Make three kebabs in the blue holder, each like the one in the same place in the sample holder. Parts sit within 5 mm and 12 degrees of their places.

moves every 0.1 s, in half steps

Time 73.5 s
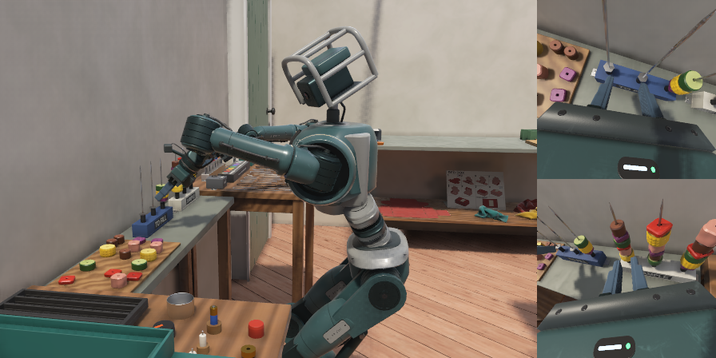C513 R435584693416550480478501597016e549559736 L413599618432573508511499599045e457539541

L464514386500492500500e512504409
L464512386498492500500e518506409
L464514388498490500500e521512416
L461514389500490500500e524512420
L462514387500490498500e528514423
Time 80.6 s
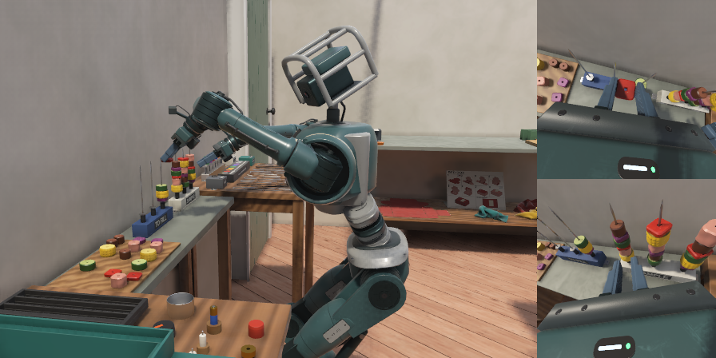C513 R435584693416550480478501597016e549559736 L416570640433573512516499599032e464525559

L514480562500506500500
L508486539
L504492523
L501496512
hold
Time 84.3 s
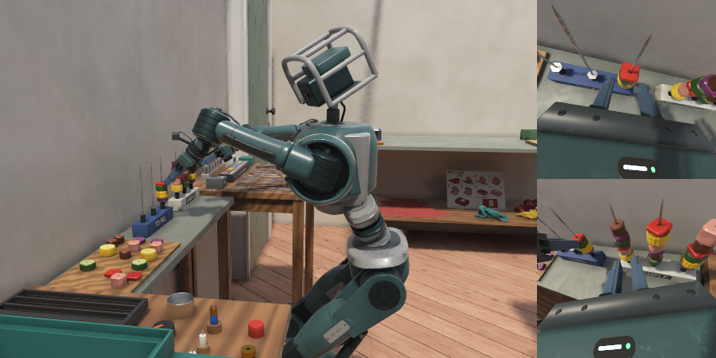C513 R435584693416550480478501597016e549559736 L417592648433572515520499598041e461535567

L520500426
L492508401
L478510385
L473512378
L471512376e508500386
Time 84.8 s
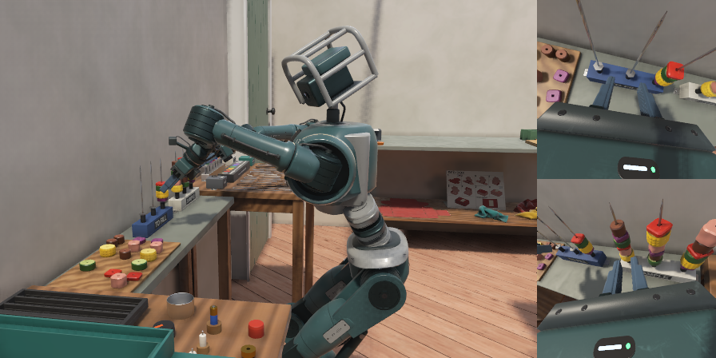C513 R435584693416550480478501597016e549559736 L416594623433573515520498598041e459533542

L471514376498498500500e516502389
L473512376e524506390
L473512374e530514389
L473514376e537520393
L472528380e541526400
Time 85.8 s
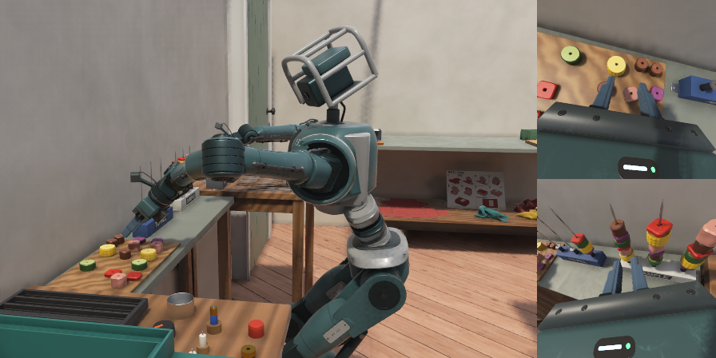C513 R435584693416550480478501597016e549559736 L403610564433573514520499598041e475546494

L489518451e521520474
L493512469e516522478
L496506483
hold
hold
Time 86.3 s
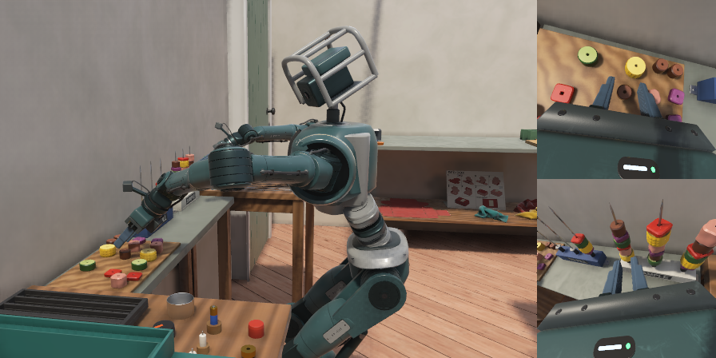C513 R435584693416550480478501597016e549559736 L401613556434573514520499598041e478550490

hold
hold
hold
L502516500502500500497
L504532502502498500500
L502540500
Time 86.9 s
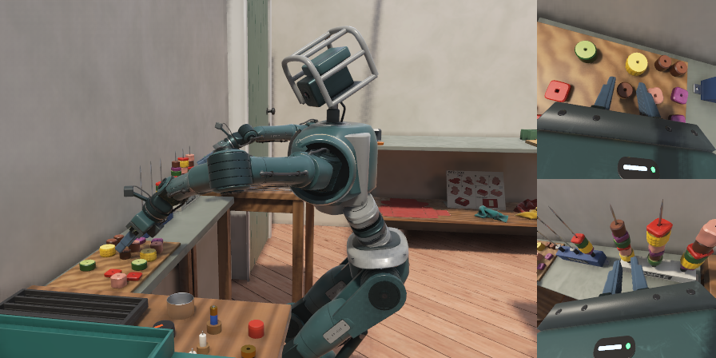C513 R435584693416550480478501597016e549559736 L401618557433573514519498598038e478551490

L500532502
L500520500
hold
hold
L500500500500500502497
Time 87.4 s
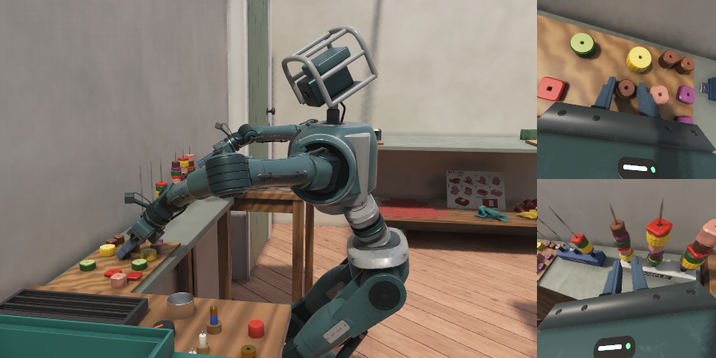C513 R435584693416550480478501597016e549559736 L401621557433573514519498598038e477553491

hold
L500500500500500500500
hold
hold
L500500500500500500497
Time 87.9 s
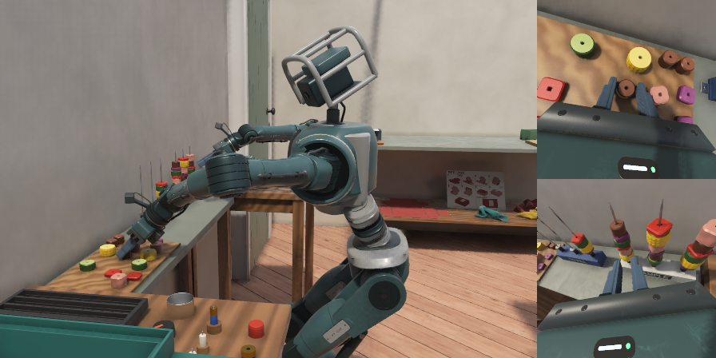C513 R435584693416550480478501597016e549559736 L401621557433573514519499598032e477553491

hold
L500500500500500500497
hold
L500500500500500500497
hold
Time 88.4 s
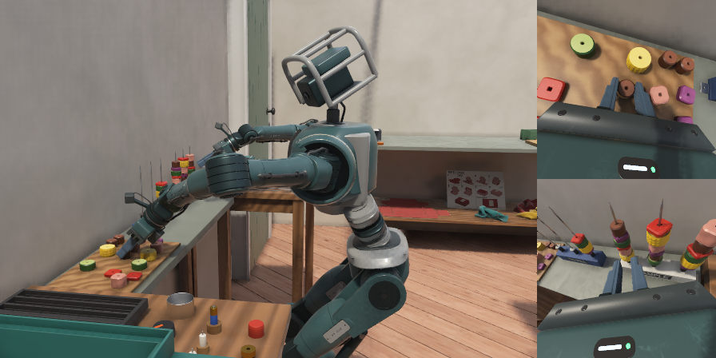C513 R435584693416550480478501597016e549559736 L401621557433573514519499598028e477553491

hold
hold
L500476500500500500497
L502452504
L504436521e502470504
L510436543e488466519
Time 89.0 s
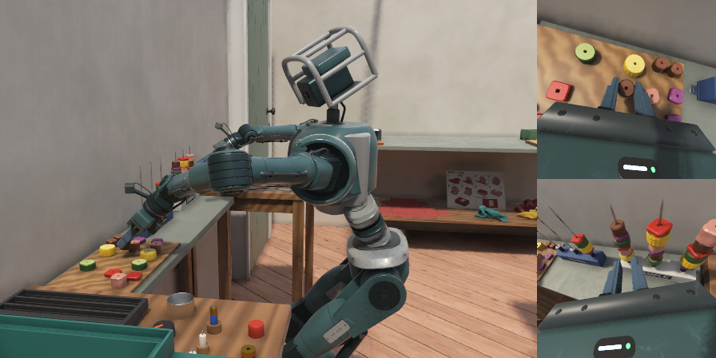C513 R435584693416550480478501597016e549559736 L402613558433573514519499598027e478550490

L512438574e472462537
L516444598e458462558
L519446611e452460573
L521446611e455460580
L521444611e461460584
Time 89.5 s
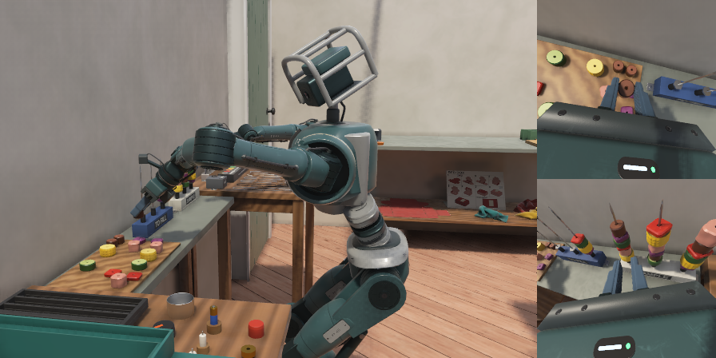C513 R435584693416550480478501597016e549559736 L406598582433573513518499598027e468540506

L520446613500502500500e467462589
L520446613e474460594
L521446611
L521446611
L519446611
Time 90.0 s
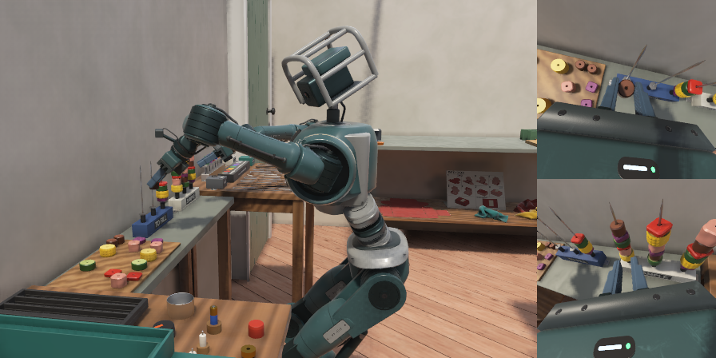C513 R435584693416550480478501597016e549559736 L411584611433573514519499598027e461531531

L519446611
L521446611e507474603
L521446609e513476604
L519450605e518484598
L515460584e519490582
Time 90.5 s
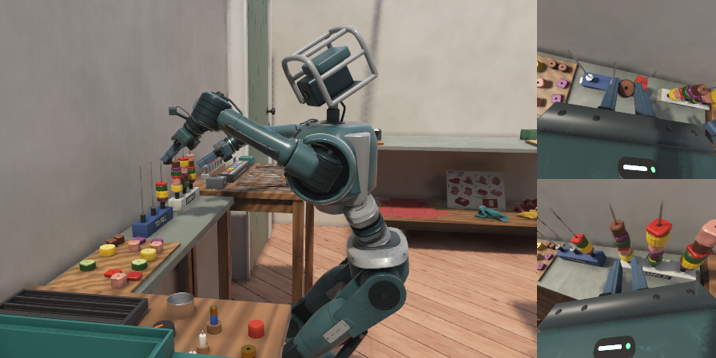C513 R435584693416550480478501597016e549559736 L416570639433573513519499598027e463525557

L511470564
L508480539
L504488523
L501494510
hold
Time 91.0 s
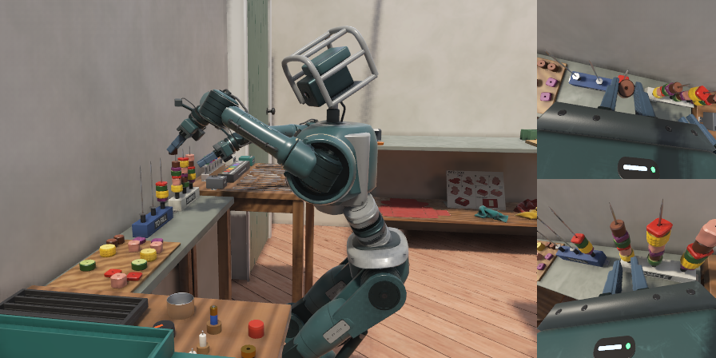C513 R435584693416550480478501597016e549559736 L418565650433573513519499598027e467524568

hold
L500500500
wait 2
L486502503
L469504505500502498500
L457506508
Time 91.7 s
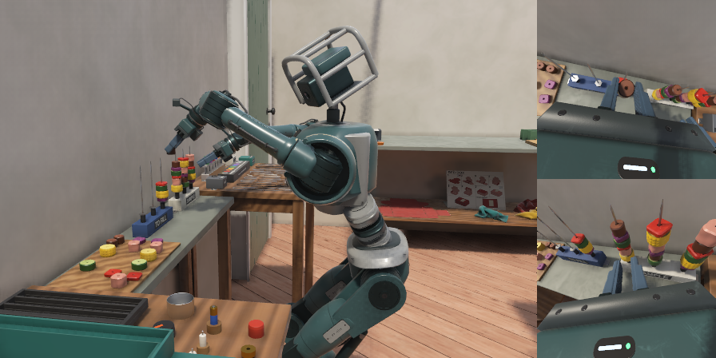C513 R435584693416550480478501597016e549559736 L415565650433573514519499598027e466525568

L453504509
L461504508
L475504505
L488506503
L494510501
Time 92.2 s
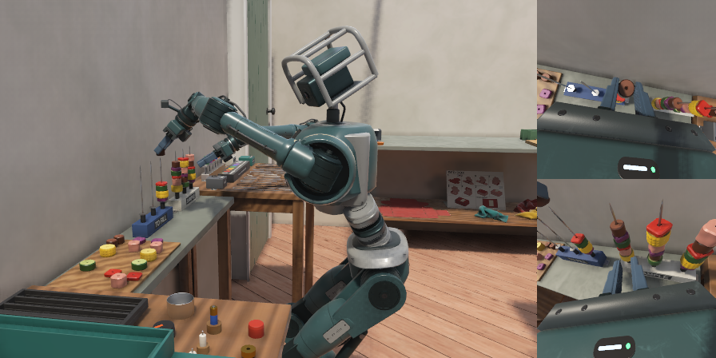C513 R435584693416550480478501597016e549559736 L407567652433573514520499598027e466529572

L498518500
L500524500
L500540500
L500558500
L500574498
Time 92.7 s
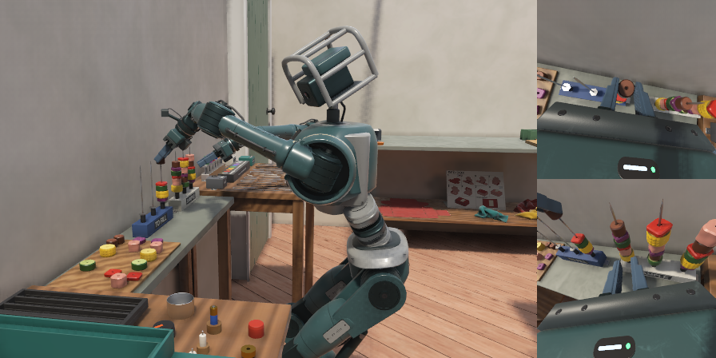C513 R435584693416550480478501597016e549559736 L407576652433573514520499598027e464533572

L500580498
L500564500
L500542500
L500520500
L500506500
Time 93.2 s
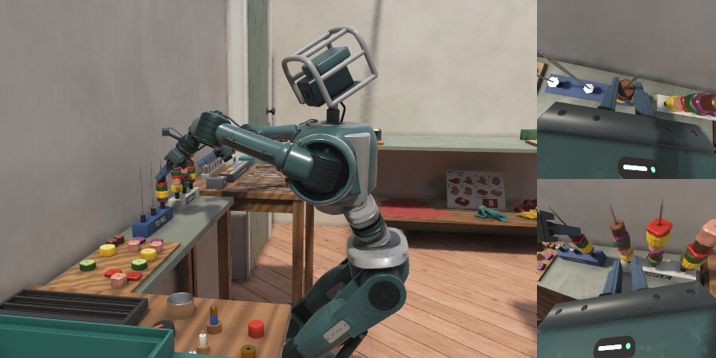C513 R435584693416550480478501597016e549559736 L407590652433573515520499598027e461538571

hold
hold
L500500500500498500511
hold
hold
hold
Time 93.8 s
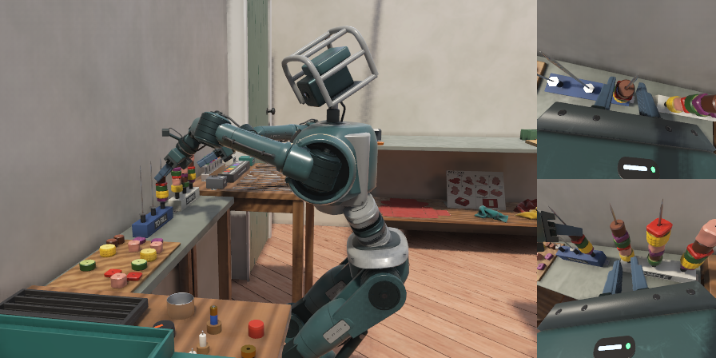C513 R435584693416550480478501597016e549559736 L407590652433573514519499598038e462539572

L512498497
L533494493
L554490486
L567490475
L557490456500502502500
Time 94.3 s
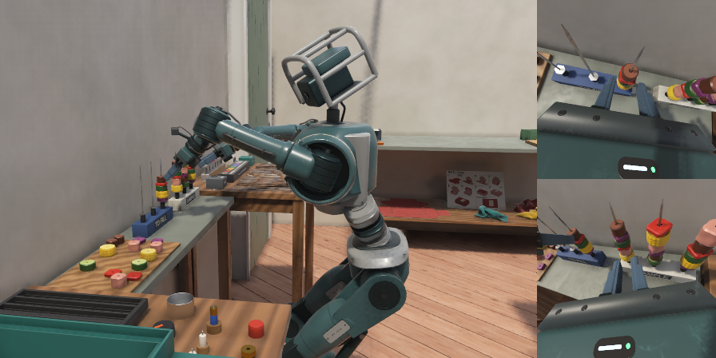C513 R435584693416550480478501597016e549559736 L417588649433573514519499598038e462534567

L532488429e497468429
L508490404e496472407
L496490389498502498500e497480391
L490490380e502488382
L489490378500502498500e511494376
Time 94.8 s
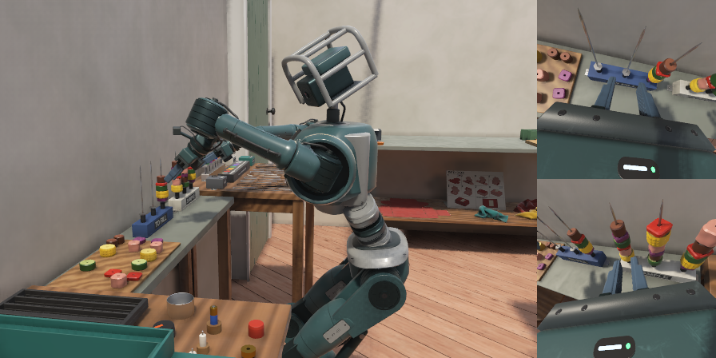C513 R435584693416550480478501597016e549559736 L420585624433573515521499598038e461528543

L488490380500502500500e521500378
L488492380e529506380
L488494380498502500500e537512381
L489498378e544520384
L488506380500502498500e550532389
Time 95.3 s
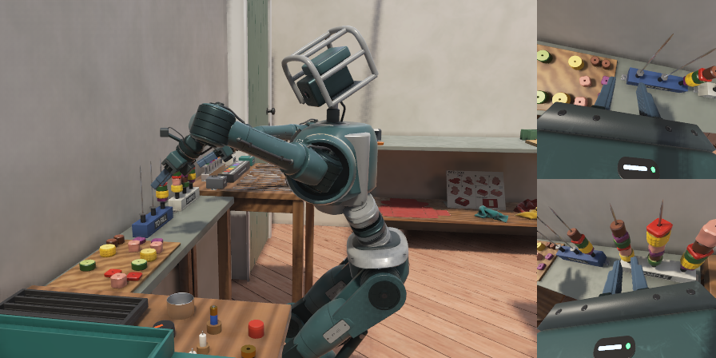C513 R435584693416550480478501597016e549559736 L417583593433573517523499597038e469531511

L488516380500502498500e557538393
L490524382500502500500e560544406
L490534384500502500500e566552410
L490542388e566556423
L490550388498502500500e570558431
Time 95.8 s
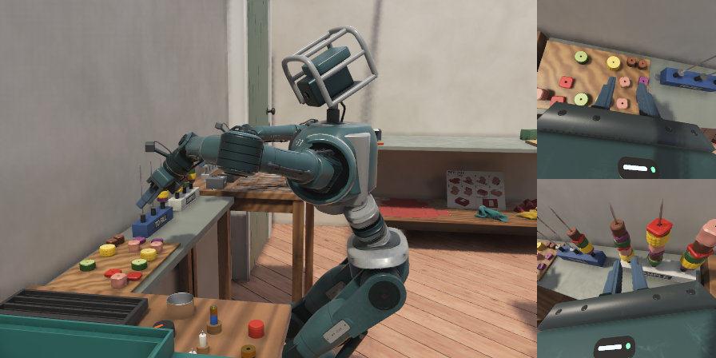C513 R435584693416550480478501597016e549559736 L414590563434573518525498597038e485543486

L491554391e568556443
L491556391500502500500
L489556390500502498500
L491554391500502498500
L491550394500502500500
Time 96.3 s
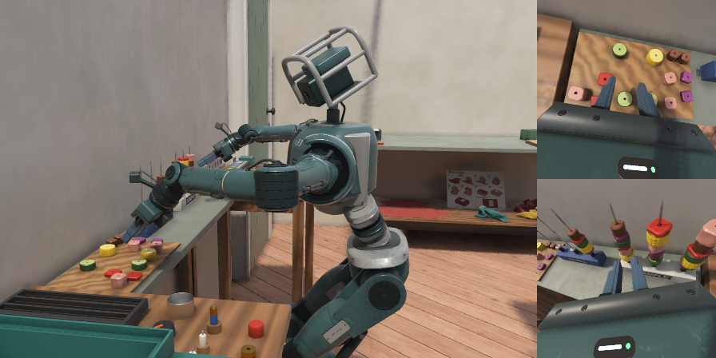C513 R435584693416550480478501597016e549559736 L411604534435573520527499596038e503557473

L492546401500502500500
L493536417500502500500
L495524435
L497514455
L497508472
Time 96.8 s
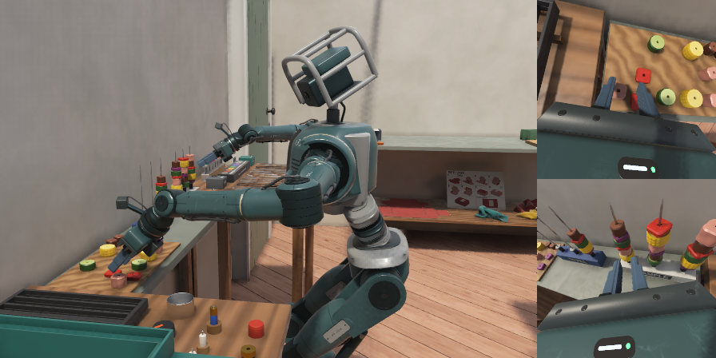C513 R435584693416550480478501597016e549559736 L410613514435573520528499596038e512563470

L498504484500502500500
hold
hold
hold
hold
hold
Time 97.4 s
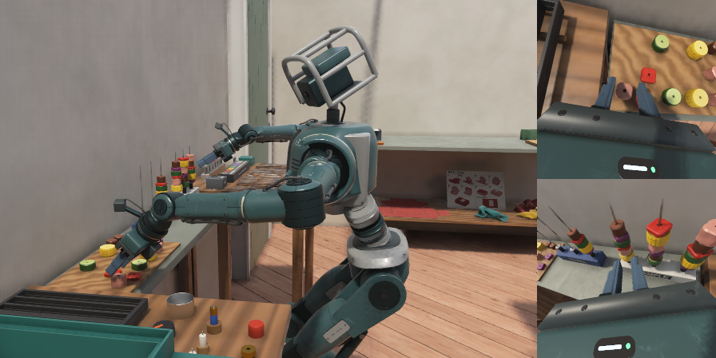C513 R435584693416550480478501597016e549559736 L409613512435573521529499596038e513563470

L500514500498498500500
L500526500498498502500
L500528502
L500520502
L500512500500498500500
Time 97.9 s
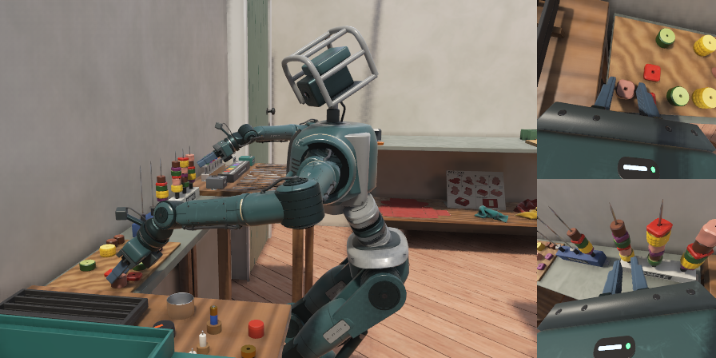C513 R435584693416550480478501597016e549559736 L409619513434573520528500596038e512563470

hold
hold
L500500500500500500497
hold
hold
